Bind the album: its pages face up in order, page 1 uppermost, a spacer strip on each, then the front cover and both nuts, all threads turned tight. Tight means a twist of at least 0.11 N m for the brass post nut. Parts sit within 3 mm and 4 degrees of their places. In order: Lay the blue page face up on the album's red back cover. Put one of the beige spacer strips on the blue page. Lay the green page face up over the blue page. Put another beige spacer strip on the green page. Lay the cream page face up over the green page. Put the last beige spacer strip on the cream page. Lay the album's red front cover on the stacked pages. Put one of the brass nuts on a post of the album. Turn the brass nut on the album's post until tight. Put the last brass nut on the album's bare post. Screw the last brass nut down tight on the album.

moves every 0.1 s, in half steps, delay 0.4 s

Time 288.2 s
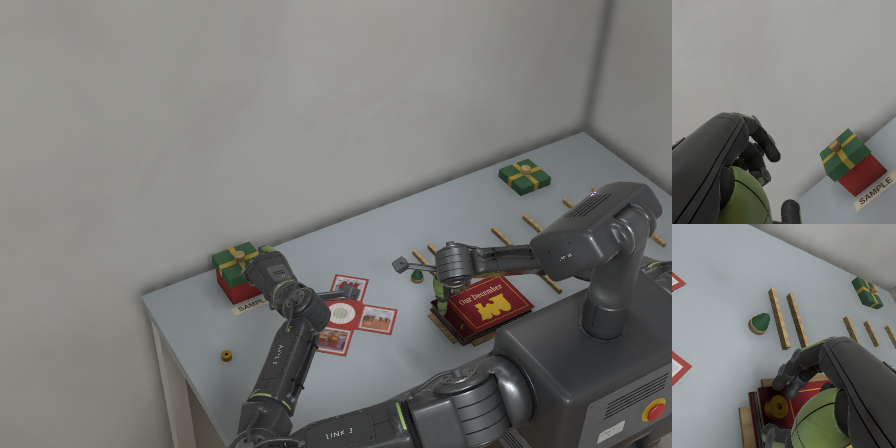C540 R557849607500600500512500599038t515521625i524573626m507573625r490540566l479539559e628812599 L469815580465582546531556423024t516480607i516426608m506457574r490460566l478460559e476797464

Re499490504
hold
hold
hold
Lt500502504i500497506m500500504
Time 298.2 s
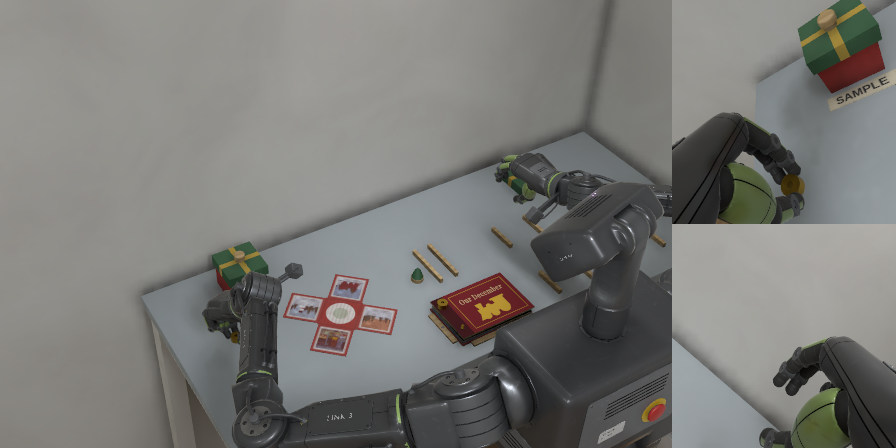C540 R594813653478582553448444564040t514519625i524575625m506575626r490540566l479540559e693783595 L458844577500600500574500433013t515470625i524442626m507441625r490458556l478458551e477803484

L607500510501476498500
L608500508498476499500
L606498508498476499500
L606498508498476499500e542508579
L605498510499476498500e523450586
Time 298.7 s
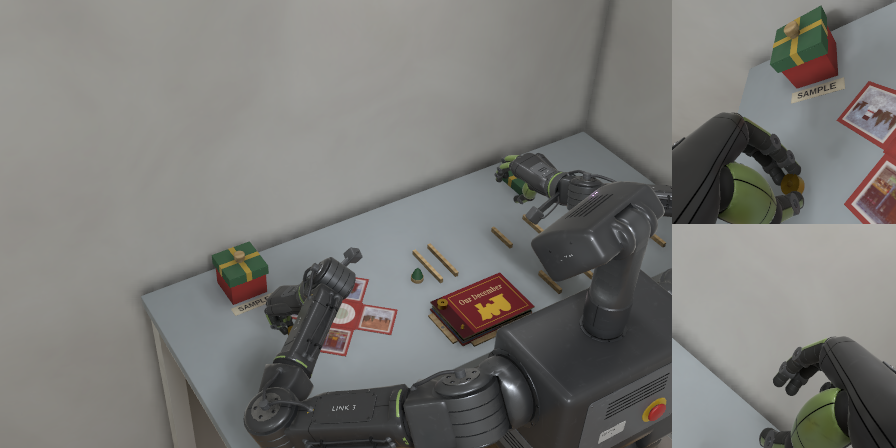C540 R594813654478582553448444564040t514519625i524575625m506575626r490540566l479540559e693783595 L484844579500600500586500449012t515469625i525442626m506442625r490457556l478458551e481808494

L604498509501476498500e517402592
L602498507500476500500e531396594
L603498505498474499500e552414592
L603498505499474498500e571434587
L604498507499474498500e582448578
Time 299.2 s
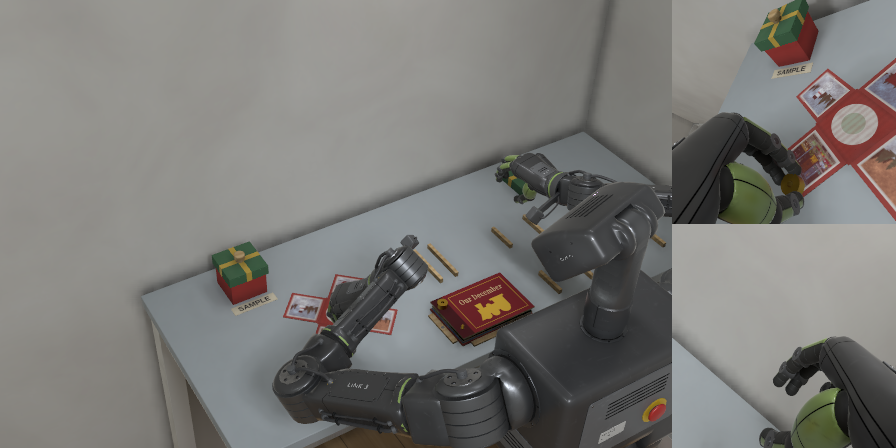C540 R594813654478582553448444564040t514519625i524575625m506575626r490540566l479540559e693783595 L516844582500600500596500472012t515469625i525442626m506442625r490457556l478458551e492803520

L604498507499474498500e592462570
L604498507501476498500e593472558
L594504504500478500500e590482547
L565516504500484500500
L535526502501492498500
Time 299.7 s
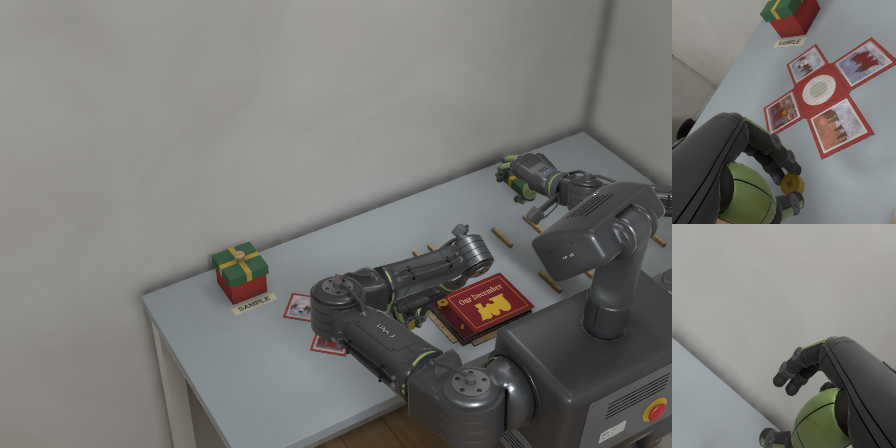C540 R594813654478582553448444564040t514519625i524575625m506575626r490540566l479540559e693783595 L544845585500600499600500495012t515469625i525442626m506442625r490457556l478458551e511785543

L513516498
hold
hold
L499498498500500500500
L501498502
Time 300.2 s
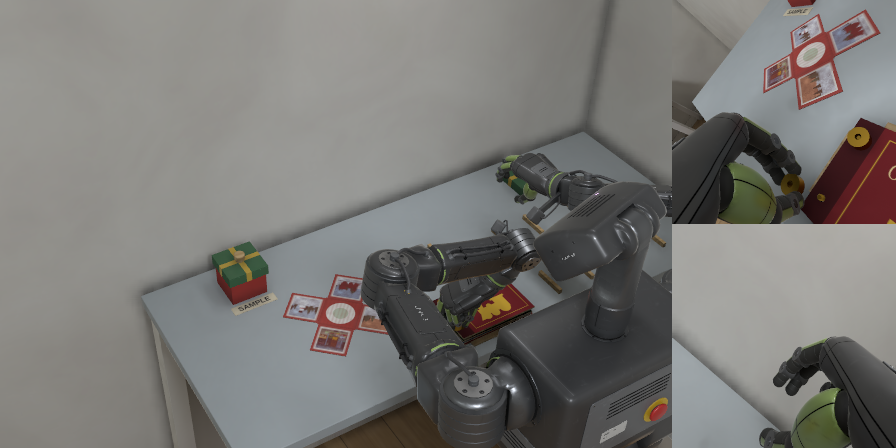C540 R594813654478582553448444564040t514519625i524575625m506575626r490540566l479540559e693783595 L563849586500600499599500510012t515469625i525442626m506442625r490457555l478458551e526786550

L509502513
L515504519
L513502514
L506500508e510512501
hold
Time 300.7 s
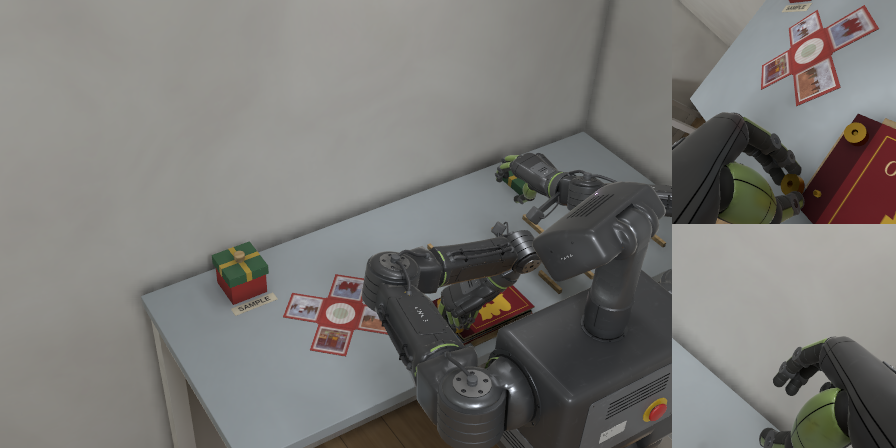C540 R594813654478582553448444564040t514519625i524575625m506575626r490540566l479540559e693783595 L563849587500600499599500510012t515469625i525442626m506442625r490457555l478458551e527786550

L501498498
hold
Li497512496m500505498
hold
L499500498
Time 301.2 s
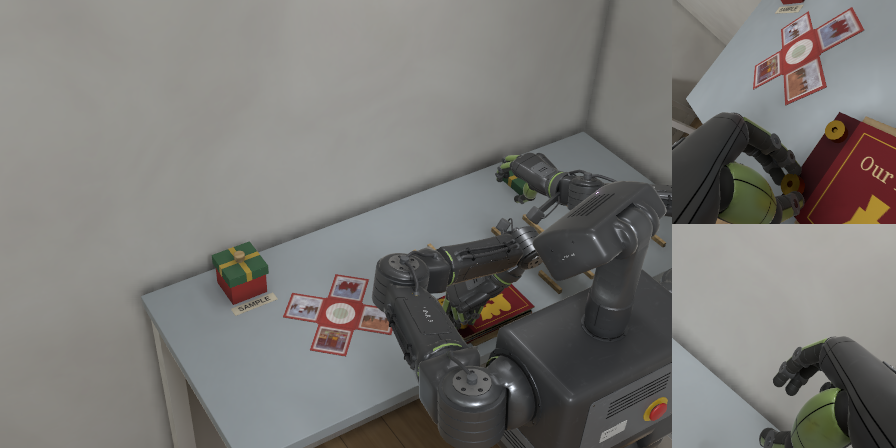C540 R594813654478582553448444564040t514519625i524575625m506575626r490540566l479540559e693783595 L566850590500600499599500510012t515469625i525442626m506442625r490457555l478458551e530788551

L499504498
L499506498
L499504498
L499504498
L499504498
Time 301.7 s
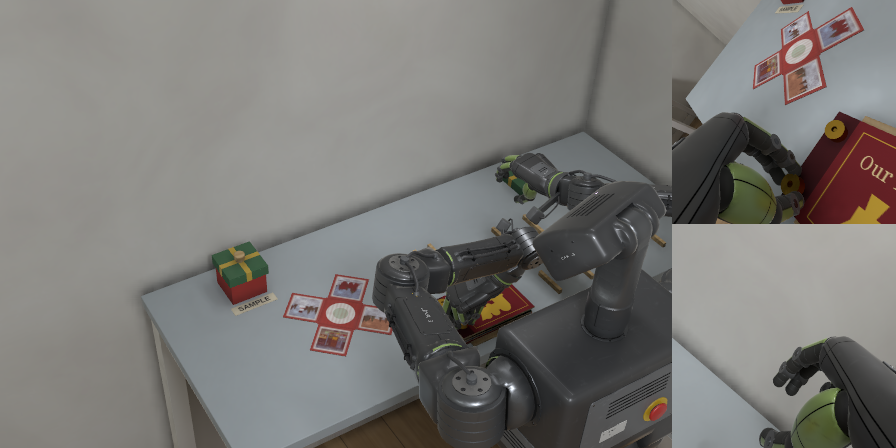C540 R594813654478582553448444564040t514519625i524575625m506575626r490540566l479540559e693783595 L566850590500600499599500510012t515469625i525442626m506442625r490457555l478458551e530788551

L499498498
hold
hold
hold
hold
hold
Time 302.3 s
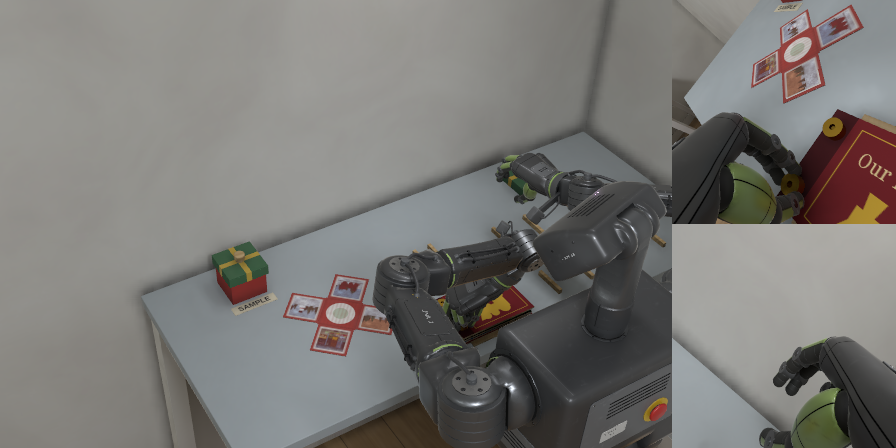C540 R594813654478582553448444564040t514519625i524575625m506575626r490540566l479540559e693783595 L566851590500600499599500510012t515469625i525442626m506442625r490457555l478458551e530789551

L499494496
L499492496
hold
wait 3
L499500496
L499502496
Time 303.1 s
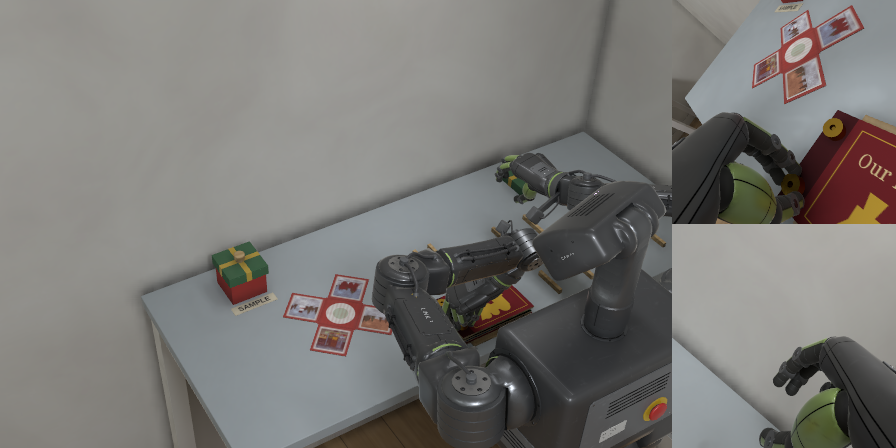C540 R594813654478582553448444564040t514519625i524575625m506575626r490540566l479540559e693783595 L566851590500600499599500510012t515469625i525442626m506442625r490457555l478458551e530789551

L499504498
L499506498
L499498498
Li496512495m500504499
hold
hold
